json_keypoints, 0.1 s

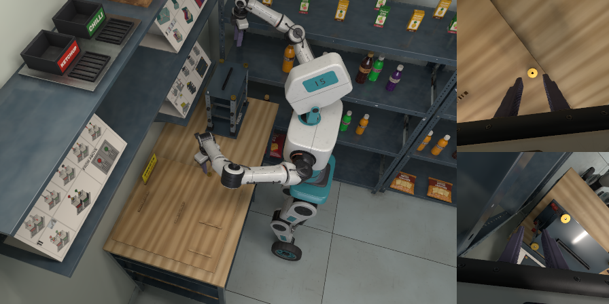R 534 -395 434, 9 -5 -99, -56 82 -9, 38. L 496 196 84, -1 0 -100, -48 -88 1, 44. Base. Camera 77 1092 1727, 18 -52 -83, -95 -32 -1
{"right": {"points": [522.9, -389.2, 553.3, 550.0, -419.3, 436.6, 517.1, -371.5, 431.2]}, "left": {"points": [496.8, 195.9, 204.0, 480.6, 167.5, 84.3, 511.1, 223.5, 83.8]}, "base": [0.0, 0.0, 0.000]}

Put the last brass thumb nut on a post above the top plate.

{"right": {"points": [522.5, -389.8, 553.2, 549.6, -420.0, 436.6, 516.7, -372.1, 431.2]}, "left": {"points": [496.2, 195.3, 205.3, 480.4, 167.2, 85.3, 511.0, 223.1, 85.2]}}
